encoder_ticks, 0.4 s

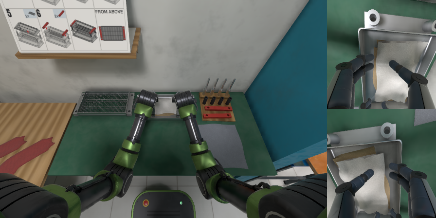R joints -17 13 100 -13 -70 -163, 603 -94 845, 9 -1 -100, -100 1 -9, 33, tips 0 -26 146, 12 24 147, -12 24 147. L joints -19 14 99 -14 -69 -162, 607 68 846, 9 -1 -100, 100 -1 9, 33, tips 0 26 145, 12 -24 146, -12 -24 147. Torso joints 578. Base. Head 0 55. Camera 106 0 1573, 57 0 -82, 0 -100 0
1858,2192,3191,1898,1254,189,33,0,-26,146,12,24,147,-12,24,147,1831,2210,3169,1894,1257,208,33,0,26,145,12,-24,146,-12,-24,147,578,0,0,2048,2047,2673

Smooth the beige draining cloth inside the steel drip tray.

1863,2214,3197,1915,1187,174,34,0,-26,146,12,25,147,-12,25,147,1833,2226,3180,1909,1194,196,34,0,27,145,12,-25,146,-12,-25,147,578,0,0,2048,2047,2673
